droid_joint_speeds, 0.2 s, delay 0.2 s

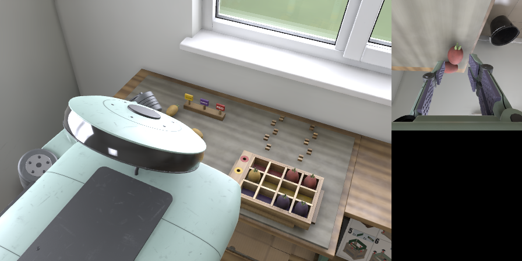R joints -113 110 75 133 98 103 66, 460 361 87, -5 59 -81, -100 -9 0, 44. Torso joints 562. Base. Camera -219 -288 1014, 64 31 -70, 44 -90 0

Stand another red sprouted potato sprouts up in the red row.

[-0.01, -0.10, 0.25, 0.07, 0.24, -0.13, -0.03, 0.58, 0.001, 0.000, 0.000, 0.00]
